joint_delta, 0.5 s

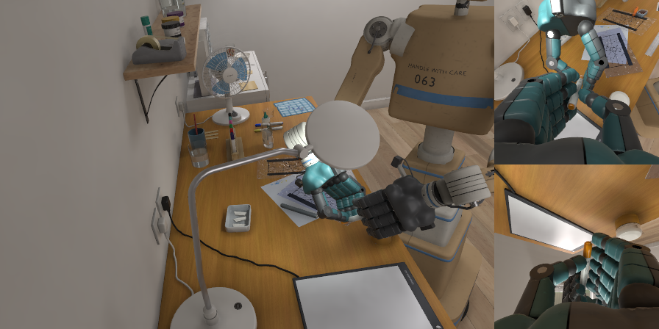R joints 36 11 83 51 -94 -151, 622 -72 151, 18 64 -75, -98 19 -6, 9, tips 0 5 168, 43 40 186, 14 40 186, -14 40 186, -43 40 186. L joints 43 8 75 60 -97 13, 612 0 196, 1 -76 -65, -98 13 -17, 1, tips 0 16 179, 43 -11 183, 14 -11 183, -14 -11 183, -43 -11 183. Torso joints 511. Camera 1360 292 882, -60 -59 -54, -64 76 -11

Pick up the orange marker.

R500500500499500499510t500500500i500512499m500512499r500512499l500512499 L501500499501500500499t500480491i500508497m500509496r500508497l500508497
